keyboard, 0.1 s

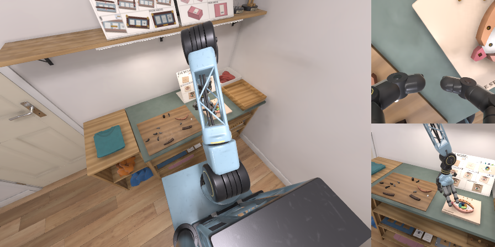R 144 838 766, 2 100 3, 98 -2 -19, 20, tips 0 -23 158, 30 124 157, 0 20 160, -30 125 157. Camera 904, 0 81 59, 100 0 0

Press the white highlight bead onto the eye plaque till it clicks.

> a18 s13 q8 x1
